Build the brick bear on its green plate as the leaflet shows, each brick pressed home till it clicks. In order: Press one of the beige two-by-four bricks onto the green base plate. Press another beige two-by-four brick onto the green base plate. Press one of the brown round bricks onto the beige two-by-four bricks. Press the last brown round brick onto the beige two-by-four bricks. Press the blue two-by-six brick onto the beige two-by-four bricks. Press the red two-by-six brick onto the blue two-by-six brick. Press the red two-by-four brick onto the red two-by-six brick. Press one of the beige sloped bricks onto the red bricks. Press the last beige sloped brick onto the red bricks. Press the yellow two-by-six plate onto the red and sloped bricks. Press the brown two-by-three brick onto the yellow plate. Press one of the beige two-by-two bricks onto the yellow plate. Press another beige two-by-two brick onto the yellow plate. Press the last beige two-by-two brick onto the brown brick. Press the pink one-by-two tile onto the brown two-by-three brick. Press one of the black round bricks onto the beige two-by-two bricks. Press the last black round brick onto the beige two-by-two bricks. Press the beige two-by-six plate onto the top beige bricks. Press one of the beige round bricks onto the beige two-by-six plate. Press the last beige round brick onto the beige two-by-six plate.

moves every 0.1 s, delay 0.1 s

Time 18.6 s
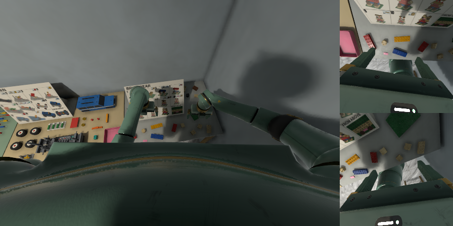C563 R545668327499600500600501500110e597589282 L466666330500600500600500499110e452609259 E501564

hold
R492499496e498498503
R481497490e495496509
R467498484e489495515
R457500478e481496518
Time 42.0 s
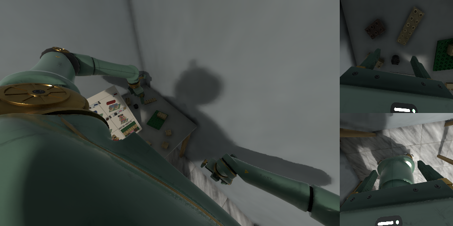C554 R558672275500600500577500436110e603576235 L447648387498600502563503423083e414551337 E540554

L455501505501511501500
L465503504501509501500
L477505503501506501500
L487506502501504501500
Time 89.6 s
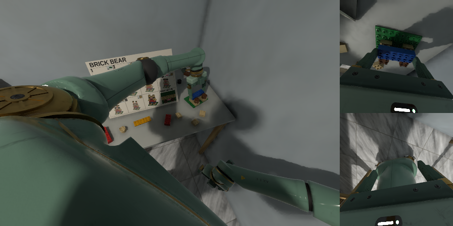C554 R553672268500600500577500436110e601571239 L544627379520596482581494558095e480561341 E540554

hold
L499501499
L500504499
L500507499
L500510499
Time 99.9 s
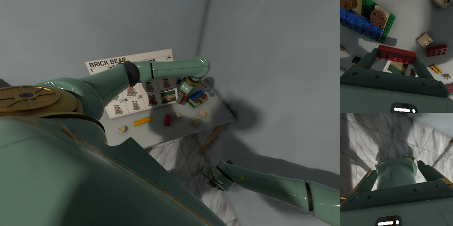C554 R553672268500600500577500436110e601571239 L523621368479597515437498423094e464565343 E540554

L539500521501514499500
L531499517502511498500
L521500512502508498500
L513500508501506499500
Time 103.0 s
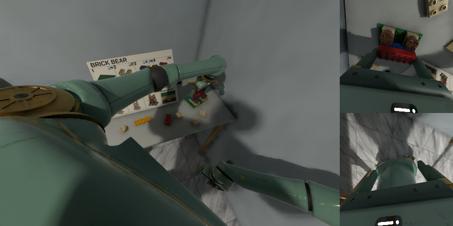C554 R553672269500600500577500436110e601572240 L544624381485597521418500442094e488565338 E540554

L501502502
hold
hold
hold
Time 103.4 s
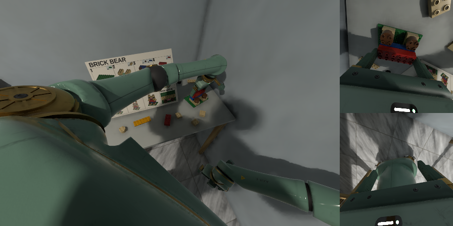C554 R553672268500600500577500436110e601571239 L544624380485597521418499442094e487564336 E540554

hold
hold
L499501500500500500514
L499501500500500500513
hold
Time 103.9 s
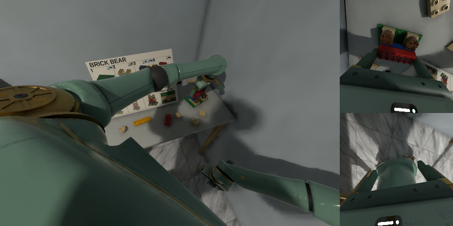C554 R553672268500600500577500436110e601571239 L544624380485597521418499442094e488564337 E540554

hold
L500498500498500498500
L500494499492500494500
L500490499488500491500
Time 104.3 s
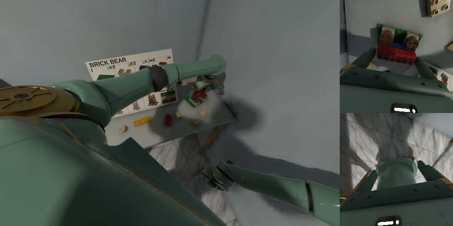C554 R553672268500600500577500436110e601571239 L543625380485597520418499442107e487565337 E540554

L500488499486500490500
L501491499487500491500
hold
L500499499498500498500
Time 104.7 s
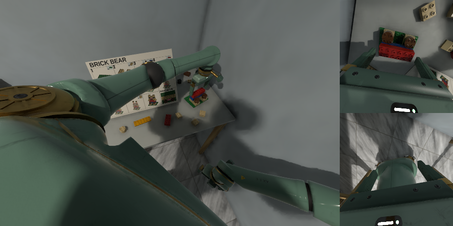C554 R553672268500600500577500436110e601571239 L544621380497600504418500442107e485563339 E540554

hold
L499500499500500500462
hold
hold
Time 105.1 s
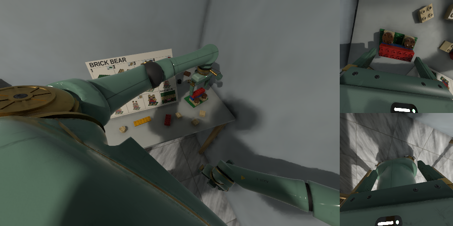C554 R553672268500600500577500436110e601571239 L544620380500600500418500442090e484563339 E540554

hold
L500502500
L500507500
L499512500
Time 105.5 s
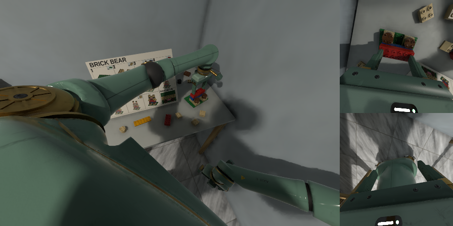C554 R553672268500600500577500436110e601571239 L544621380500600500418500442070e484563339 E540554

L499516500
L499520500
L499521500
L499517500
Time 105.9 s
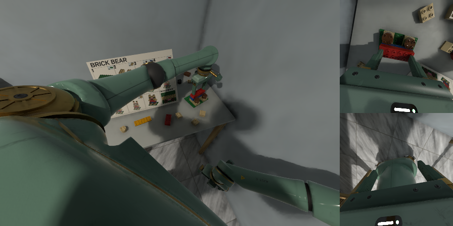C554 R553672269500600500577500436110e601572240 L544622381500600500418500442070e486563339 E540554

L499510500
L499505500
L499504500
hold
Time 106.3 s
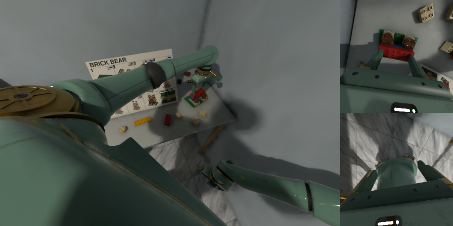C554 R553672268500600500577500436110e601571239 L544621380500600500418500442070e485563339 E540554

R500500500
hold
L499501500
L499494500
L495488496500502500482
L484486485500507500500
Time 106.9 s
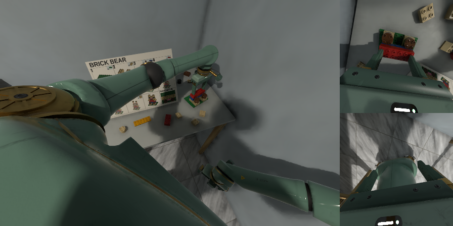C554 R553672268500600500577500436110e601571239 L544621380500600500418500442069e484563339 E540554

L471490473500513500500
L462493467499516500500
L459495463499518500500
L459500462499518501500
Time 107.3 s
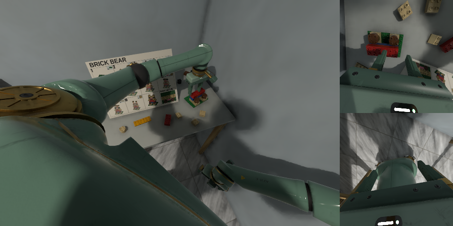C554 R553672268500600500577500436110e601571239 L534616371500600501410501456052e467567342 E540554

L460506462499518501500
L460511462499518501500
L460516463499518501500
L461519464499518501500
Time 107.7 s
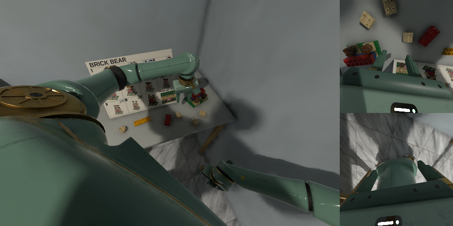C554 R553672268500600500577500436110e601571239 L517618355500600501402500480052e446569342 E540554

L464520467498517500500
L470517473499515500500
L478514479499511500500
L485510485499507501500
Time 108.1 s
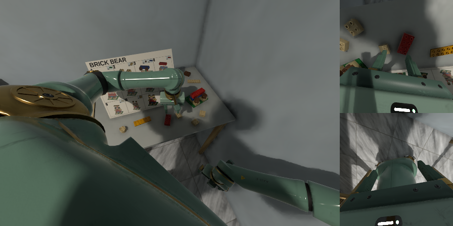C554 R553672268500600500577500436110e601571239 L503626342500600500400500504052e431571337 E540554

L491506491499505501500
L495503495
L498501497500501500500
L499500499
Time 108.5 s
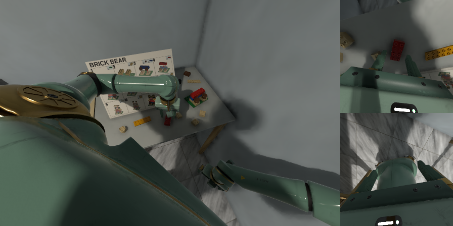C554 R553672268500600500577500436110e601571239 L499628338500600500401500512052e427571336 E540554

hold
hold
hold
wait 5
L501507500
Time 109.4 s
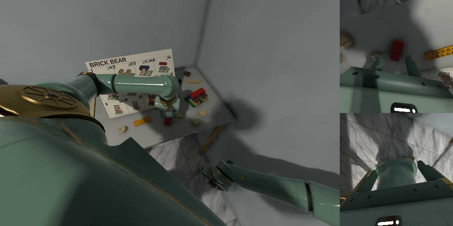C554 R553672268500600500577500436110e601571239 L498629337500600500401500512052e426571336 E540554

L501514500
L500517500
L499515499
L500511499
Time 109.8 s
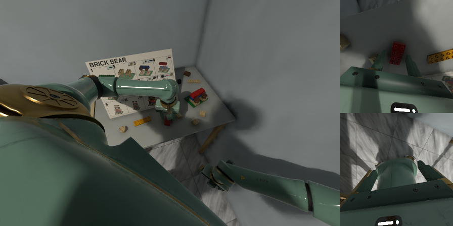C554 R553672268500600500577500436110e601571239 L499634337499600500401500512052e427573335 E540554

L500506499
L500502500
hold
hold
L500500500500500500460
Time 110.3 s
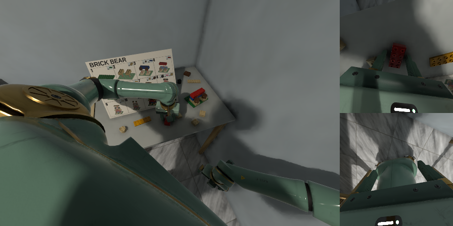C554 R553672268500600500577500436110e601571239 L499637337500600500401500512052e427575334 E540554

L500500500500500500460
L500499500500500500460
hold
hold
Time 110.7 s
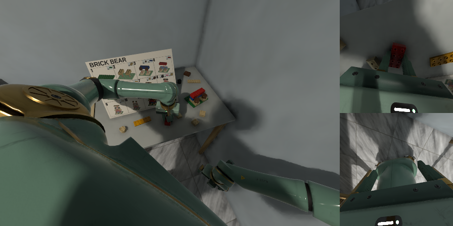C554 R553672268500600500577500436110e601571239 L499637337500600500401500512030e427575334 E540554

hold
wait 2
L499485499
L501472501500501500500
L510470509500506500500
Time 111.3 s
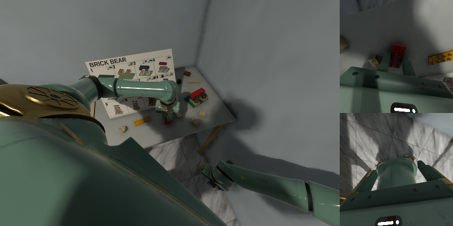C554 R553672268500600500577500436110e601571239 L499633337500600500401500512030e427574334 E540554

L519477517500511500500
L526479524500515500500
L530478527500516500500
L532478528500517500500
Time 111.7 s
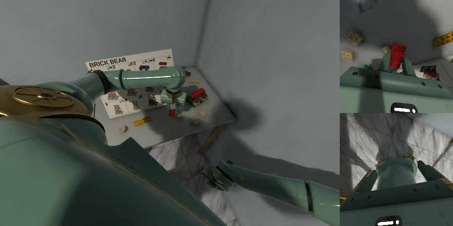C554 R553672268500600500577500436110e601571239 L505624344500600500403500526030e433571338 E540554

L532480528501517500500
L532482530501517499500
L533485531501517499500
L534491531501517500500
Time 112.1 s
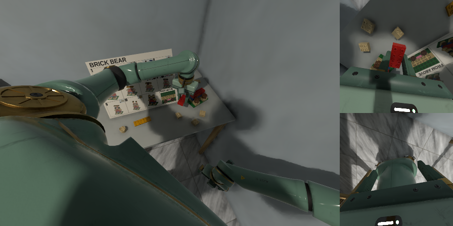C554 R553672268500600500577500436110e601571239 L519616356499600499413500549030e448569342 E540554

L535496531501517500500
L535501532501517499500
L534504532501516499500
L528506527502514499500
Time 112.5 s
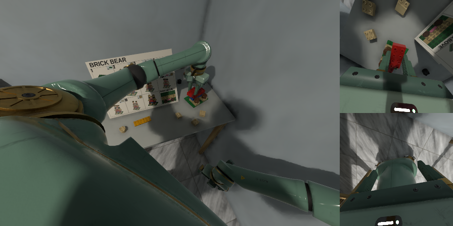C554 R553672268500600500577500436110e601571239 L535614371499600498429501571030e467567342 E540554

L523505521502512499500
L515504514502508499500
L509503509501505500500
L505502505501502500500
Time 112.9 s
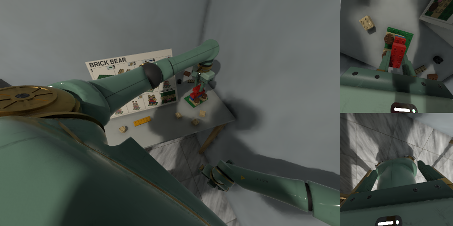C554 R553672268500600500577500436110e601571239 L543616379499600499441500581030e483564339 E540554

L502501503
hold
L500499500
hold
hold
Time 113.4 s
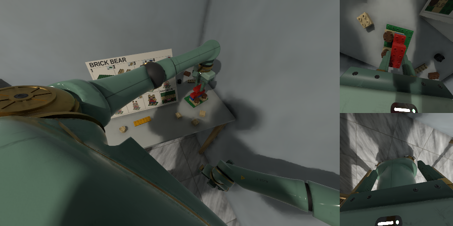C554 R553672268500600500577500436110e601571239 L544616380499600500442500581030e486563338 E540554

hold
L499504499500501500500
L499507499
L499507499
L500505499
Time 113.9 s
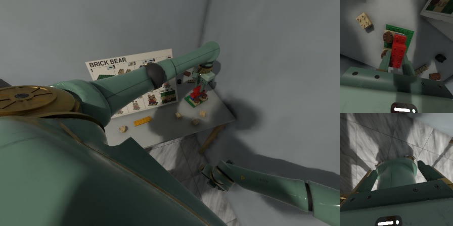C554 R553672268500600500577500436110e601571239 L544618380499600499443500582030e486563338 E540554

L500504499
hold
L499501500
L499502500
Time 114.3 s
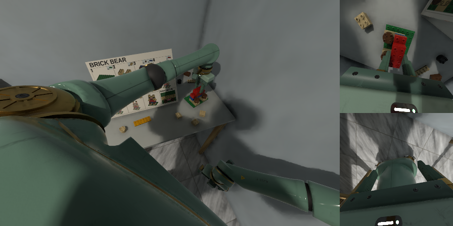C554 R553672268500600500577500436110e601571239 L544620380499600500443500582030e486564337 E540554

L499504500
L500507500
L499509500
L499512500
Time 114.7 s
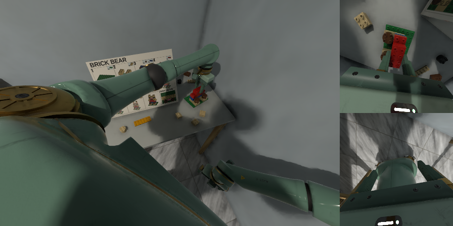C554 R553672269500600500577500436110e601571239 L544620380499600500443500582030e487564338 E540554

L499513500
L499514500
L499510500
L499507500
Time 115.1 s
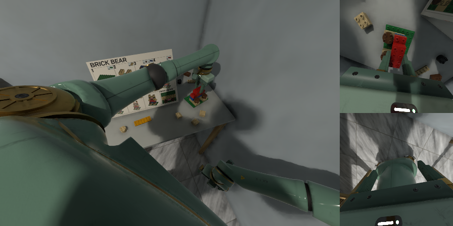C554 R553672269500600500577500436110e601572240 L545620380499600500443500582030e487564338 E540554

L499506500
hold
hold
L499503500
L500500500
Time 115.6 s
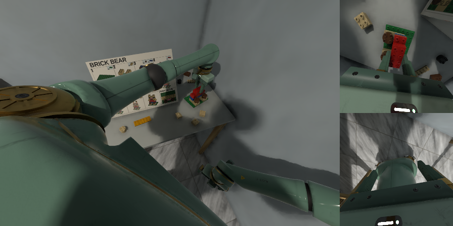C554 R553672269500600500577500436110e601571239 L544620380499600500443500582030e486564338 E540554

L500496500
L500493499
L500493499
hold
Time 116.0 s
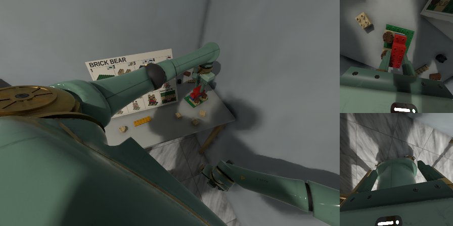C554 R553672268500600500577500436110e601571239 L544619380499600500443500582030e486564338 E540554

hold
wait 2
L499501500
L499502500
L499503499
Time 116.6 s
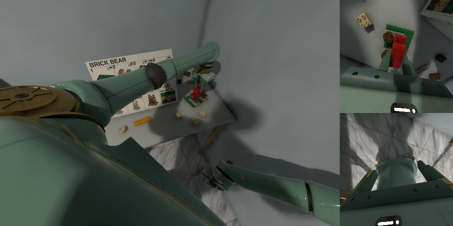C554 R553672268500600500577500436110e601571239 L544618380499600500443500582030e486564338 E540554

L499503499500499499500
L499503499
L500503500500500500500
hold
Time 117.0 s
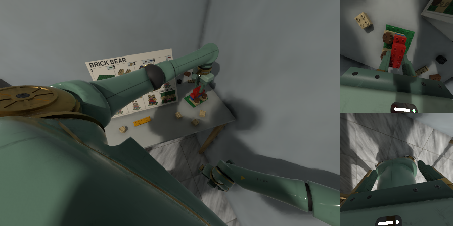C554 R553672268500600500577500436110e601571239 L544620380500600500442500581030e485565338 E540554

L501500500
L499500500
hold
L498500499
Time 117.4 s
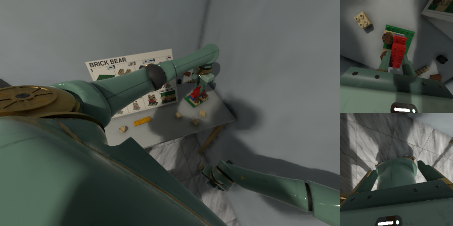C554 R553672268500600500577500436110e601571239 L544620380500600500442500582030e486564337 E540554

hold
L500500499
L501500499
hold
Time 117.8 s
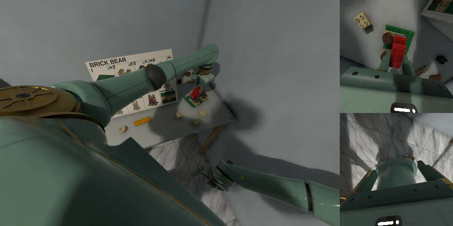C554 R553672268500600500577500436110e601571239 L544620380500600500442500582030e485565338 E540554

L500501500
L500504500
L499507500
L499509500
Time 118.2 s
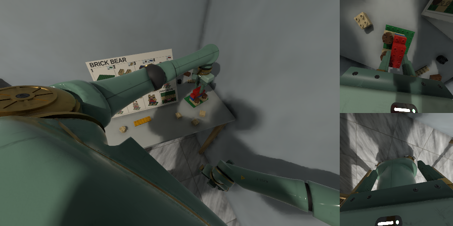C554 R553672268500600500577500436110e601571239 L544620380500600500442500582030e486564338 E540554

L499512500
L499513500
hold
L499507500
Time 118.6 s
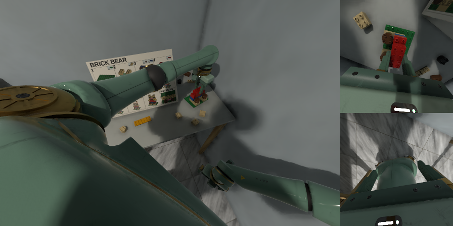C554 R553672269500600500577500436110e601572240 L544621380500600500442500582030e486565338 E540554

L499504500
L499503500
hold
hold
L500501500500500500500
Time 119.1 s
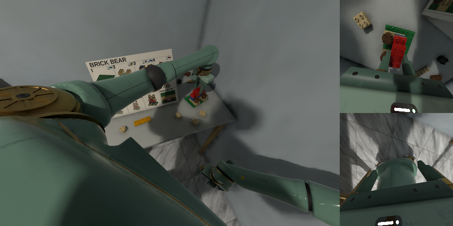C554 R553672268500600500577500436110e601571239 L544621380500600500442500582030e486565338 E540554

L500500500500500500514
L500500500500500500513
hold
hold
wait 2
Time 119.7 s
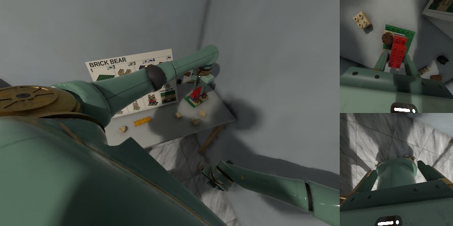C554 R553672268500600500577500436110e601571239 L544621380500600500442500582043e486565337 E540554

L499487499
L499475498
L499469491
L500470483
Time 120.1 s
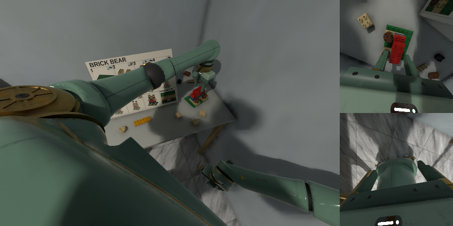C554 R553672268500600500577500436110e601571239 L544615379500600500442500582043e484564338 E540554

L499468476
L499467472
L499472474
L499478478
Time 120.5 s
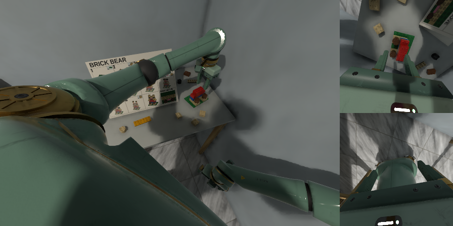C554 R553672268500600500577500436110e601571239 L544602369500600501442500582043e479562341 E540554

L500486483
L500491489
L500495494
L500498496
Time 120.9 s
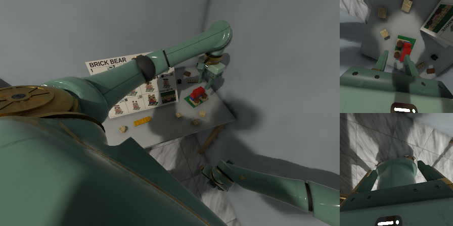C554 R553672268500600500577500436110e601571239 L544596364500600501442500582043e477560343 E540554

L499499498
hold
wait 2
B498501501
B493506503
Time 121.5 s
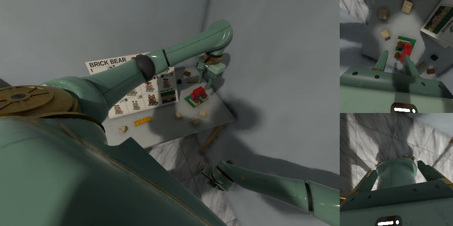C554 R553672268500600500577500436110e601571239 L544596363500600500442500582043e477559343 E540554

B486512507
B479518511
B473524514
B467529516
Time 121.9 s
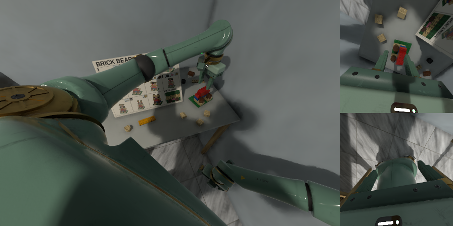C554 R553672268499600500577500436110e601571239 L544596363500600500442500582043e477559343 E540554

B463532519
B460534520
B458535521
B459534520
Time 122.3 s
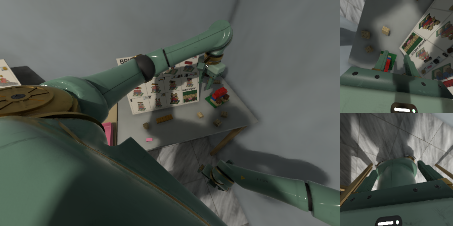C554 R553672268500600500577500436110e598571239 L544596363500600500442500582043e473559342 E540554

B462533519
B465531518
B470526515
B476520512
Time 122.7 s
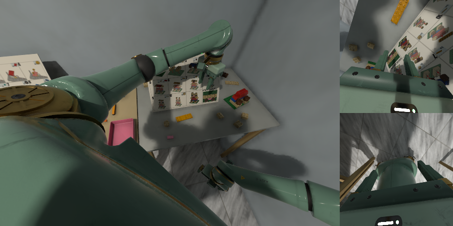C554 R553672268500600500577500436110e601571239 L544596363500600500442500582043e477559343 E540554

B483515509
B490509505
hold
hold
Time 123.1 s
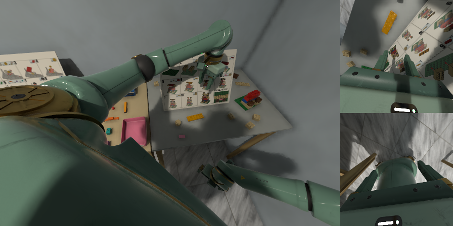C554 R553672268500600500577500436110e601571239 L544596363500600500442500582043e477559343 E540554

hold
hold
hold
R500502499 L500503500
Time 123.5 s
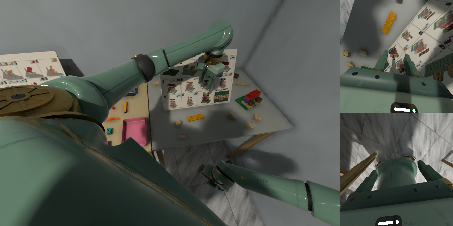C554 R553672268500600500577500436110e601571239 L544596363500600500442500582043e477559343 E540554

R500510499e501507505 L501510500e497503506
R499519499e502515510 L500519500e495507511
R499524500e503521511 L499525501e495513513
R500522501e503521510 L500523500e496514511
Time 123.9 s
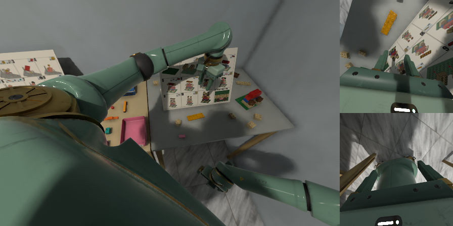C554 R552673268500600500577500436110e601573240 L544597362500600500442500582043e475559344 E540554

R500518500500500500500e505518509 L499517499e496512511
R500510500e504510508 L499508499e497505509
Re502502505 L499501499e498499504
R500499501
